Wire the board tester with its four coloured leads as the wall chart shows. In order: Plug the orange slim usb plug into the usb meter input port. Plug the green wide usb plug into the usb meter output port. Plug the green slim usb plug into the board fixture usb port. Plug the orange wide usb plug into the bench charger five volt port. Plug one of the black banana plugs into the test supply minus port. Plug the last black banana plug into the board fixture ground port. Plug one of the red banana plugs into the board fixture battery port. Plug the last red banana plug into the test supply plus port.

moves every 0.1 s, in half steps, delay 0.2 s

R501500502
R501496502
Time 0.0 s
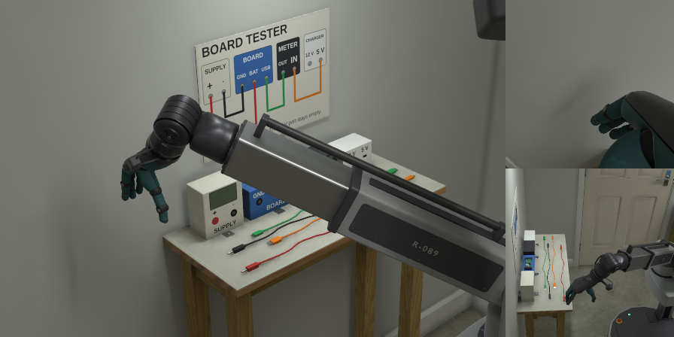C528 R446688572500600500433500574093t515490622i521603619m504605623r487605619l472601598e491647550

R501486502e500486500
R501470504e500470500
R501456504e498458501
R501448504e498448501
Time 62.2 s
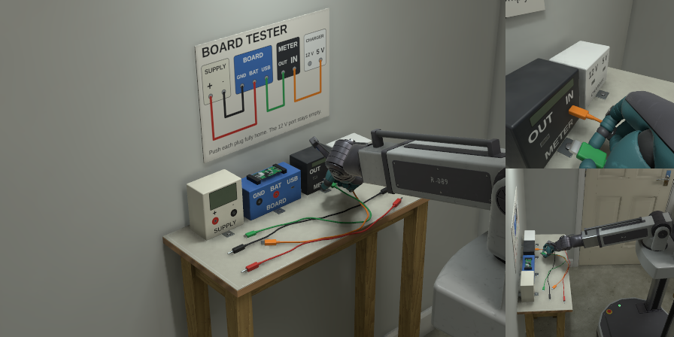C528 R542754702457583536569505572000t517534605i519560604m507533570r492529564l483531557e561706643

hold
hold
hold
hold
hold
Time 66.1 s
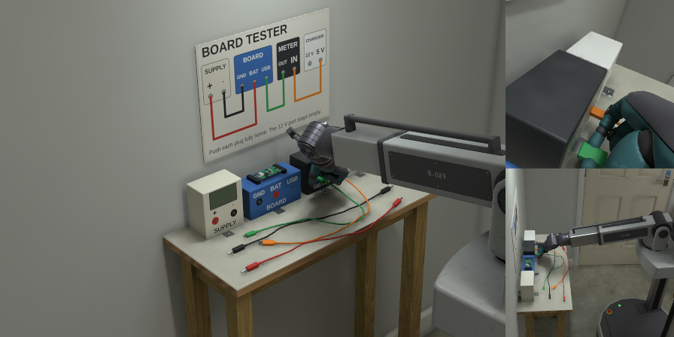C528 R537753707471593523576507565000t517535604i519559603m507532570r492529563l483531556e548701656

R488502508
R486502510
R484502510
R486502510
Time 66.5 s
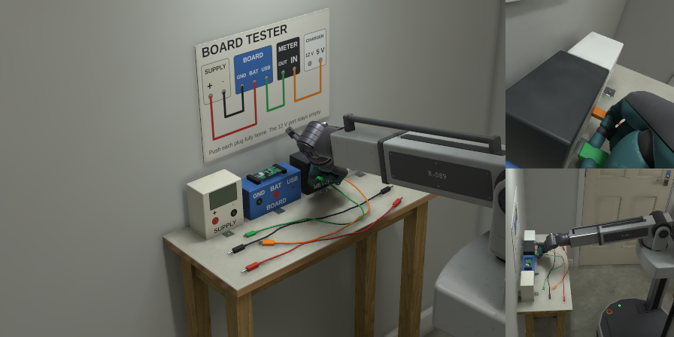C528 R537753708471593524576507564000t517535604i519560603m507533570r492529563l483531556e547701656

hold
hold
hold
R496502501t502512493i502489493
R501500496t501500500i500499500r500500499l500500499
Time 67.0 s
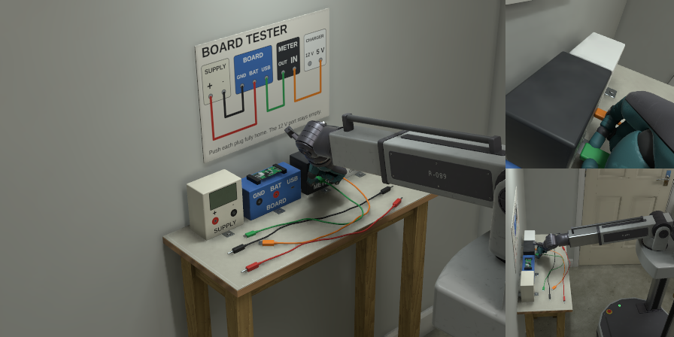C528 R536753708471593524576507564000t516536604i519560604m507532570r492529563l483531556e546701657

R501500496t500499500i500501500r500499500l501500500
Rr499500500l500500501
R500500500t499499499i500499499r500501500l500500501
R502500499t499498500i500500499r500501500
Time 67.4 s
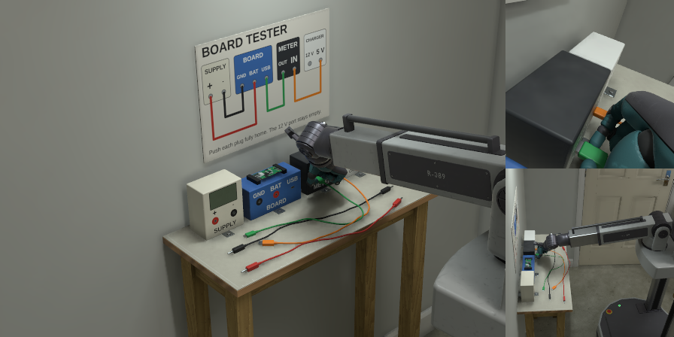C528 R536753707471593523576507565000t516534605i518563604m507532570r492529564l483531556e547701656

R508502492t500495500i500502500
R514502484t500495500
R518502481t500498499i500502500
R516500483m500500505r500500503l501500504
R512500491t501501500i500501500m499501510r499500503l500500504
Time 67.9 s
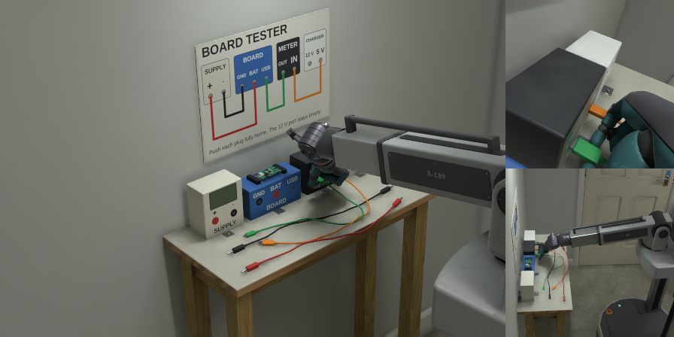C528 R538754705471593523576507565004t516529604i518564604m507532570r493529564l482531557e550701653

Rm499502512r499501510l500501509
Rm499502510r499501506l500501505
Rt501500500i500500501m500502507r499501506l501500506
Rt501502500i500499501m500502505r499501506l500501507
